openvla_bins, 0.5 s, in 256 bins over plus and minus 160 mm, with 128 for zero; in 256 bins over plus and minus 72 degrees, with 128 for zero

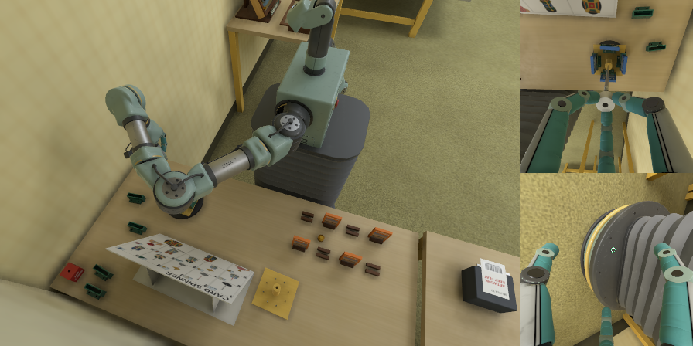R 384 -88 1722, -4 88 47, -69 32 -65, 142, tips 0 -82 147, 71 41 147, -71 41 147. L -337 -64 916, 6 52 85, -98 20 -5, 22, tips 0 18 146, 17 -10 146, -17 -9 146. Base. Camera 1820, -1 -53 -85

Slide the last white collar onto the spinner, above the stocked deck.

128 128 128 128 128 128 255 128 128 128 128 128 128 128 128 128 127 132 130 128 128 128 12 128 128 128 128 128 128 128 128 128 128 128 128
